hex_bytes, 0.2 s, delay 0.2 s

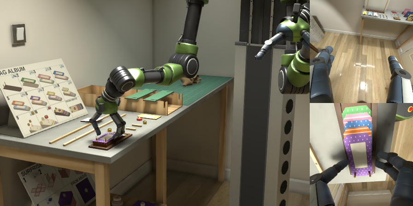R -185 510 1574, 0 100 0, 91 0 -41, 63, tips 0 -39 137, 12 44 141, -12 38 139. L 348 152 1115, -32 57 -76, -93 -1 38, 126, tips 0 75 145, 12 -74 147, -12 -74 147. Base. Camera 547, 0 24 97, 100 0 0

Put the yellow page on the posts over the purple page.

800800800800800800862800800800800800800800800800800800800800800800000800800800800800800800800800800800800
